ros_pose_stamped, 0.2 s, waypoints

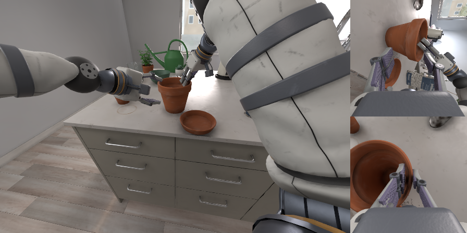R 515 -432 1043, 57 0 -82, 0 -100 -1, 15. L 466 -240 1056, 31 -85 -43, 16 -40 90, 70. Camera 90 -53 1216, 67 -49 -56, -59 -80 0
right_pose: {position: {x: 0.5149, y: -0.4323, z: 1.0427}, orientation: {x: -0.954, y: 0.003, z: -0.301, w: 0.003}}
right_gripper: {position: 0.0154}
left_pose: {position: {x: 0.4655, y: -0.2402, z: 1.0560}, orientation: {x: 0.831, y: 0.152, z: 0.090, w: 0.527}}
left_gripper: {position: 0.0697}

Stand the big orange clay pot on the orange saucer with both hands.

right_pose: {position: {x: 0.5160, y: -0.4308, z: 1.0405}, orientation: {x: -0.953, y: -0.001, z: -0.302, w: -0.002}}
right_gripper: {position: 0.0000}
left_pose: {position: {x: 0.4657, y: -0.2399, z: 1.0563}, orientation: {x: 0.831, y: 0.152, z: 0.090, w: 0.528}}
